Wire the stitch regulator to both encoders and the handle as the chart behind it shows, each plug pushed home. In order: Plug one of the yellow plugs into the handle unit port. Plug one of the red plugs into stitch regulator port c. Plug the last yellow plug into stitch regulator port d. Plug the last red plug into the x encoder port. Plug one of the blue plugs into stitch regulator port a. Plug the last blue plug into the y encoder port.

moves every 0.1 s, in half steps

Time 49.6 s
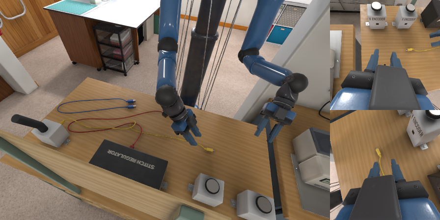C550 R544638326560575473456503410036e510592422 L602625322459567438416500555036e618603436

R569498495491456486500
R550498496491468488500 L500500500
R525498499495482493500
hold
hold
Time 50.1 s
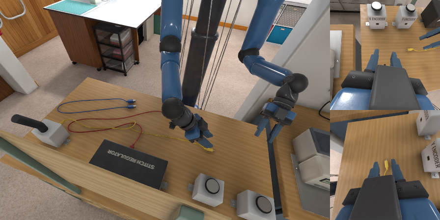C550 R555638325572568486481500402036e512586413 L602625322459567438416500555036e618603436

hold
R500500500
hold
hold
hold
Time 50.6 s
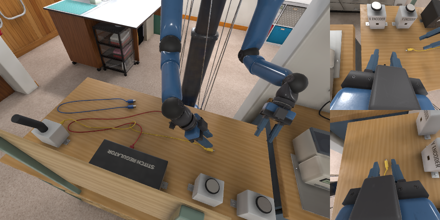C550 R555638325572568486480500402036e512586413 L602625322459567438416500555036e618603436

hold
R506520500
R515542499
R518550497
R516548496498502501500
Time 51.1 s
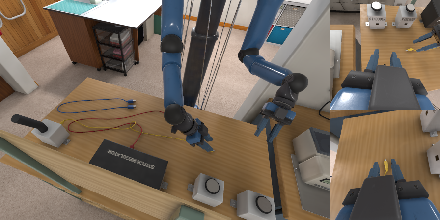C550 R558647325572568486480500402036e513585410 L602625322459567438416500555036e618603436

R512540498
R509534501
R506524500
R504516500
R502508499
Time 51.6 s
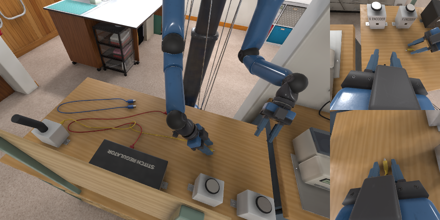C550 R560654325571568485480500402036e514581406 L602625322459567438416500555036e618603436

hold
hold
hold
R498500501500500500464
hold
hold
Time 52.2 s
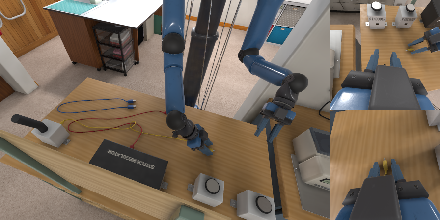C550 R560655324571568485480499402035e514581406 L602625322459567438416500555036e618603436

hold
hold
hold
R501494502 L499500503501500502500
R502466499 L486500509503500507500
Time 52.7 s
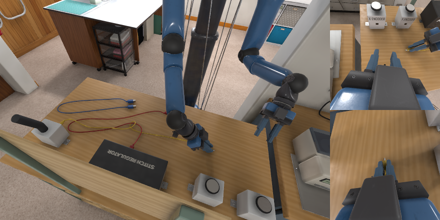C550 R560653324571568485480500402012e514581406 L601625322459567438416499555036e618603437

R496440501501502502500 L476500520508500514500
R468440506504518505500 L466498528510500522500
R440452512508534510500 L459498533513500527500
R420472516511546513500 L456498536515502528500
R408490516511554513500 L454498537518502530500
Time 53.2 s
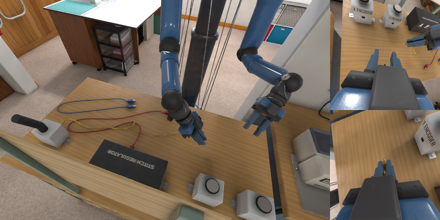C550 R546641327559575471453503412012e511592421 L591625331444562446420474553036e618603440

R401500516509558512500 L452500538518502530500
R399502515507558512500 L452500538520502529500
R399502515504560511500 L455500539520504529500
R398502518501560508500 L457500538519504527500
R398502518498560505500 L455498539521504526500
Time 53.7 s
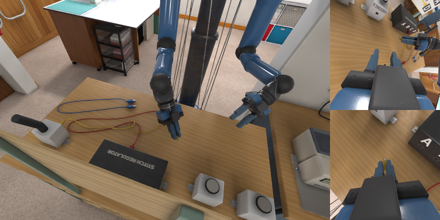C550 R518641331530581449414500450012e509599439 L578625341427554458432444547036e617604444

R398500518495560504500 L454496537521504526500
R398498518493560503500 L463498531517504523500
R398498520490560502500 L471500524515504518500
R398498520485560501500 L482500515508502510500
R399498517483560500500
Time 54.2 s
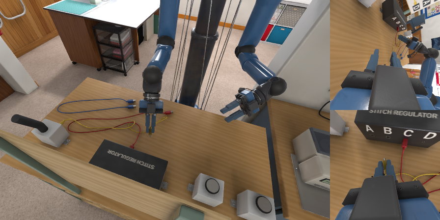C550 R491640336495575434400497504012e508603452 L570624348418546466443428540036e617604447

R399504511483554500500
R397512499483546500500 L502498499500500500500
R412526482489528500500
R433536466496512500500 L499500498
R452534465
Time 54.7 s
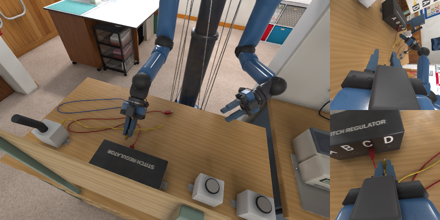C550 R468646332477568431405500532012e506602450 L570624347418546466443428540036e617604447

R466528472
R481516484
hold
hold
hold
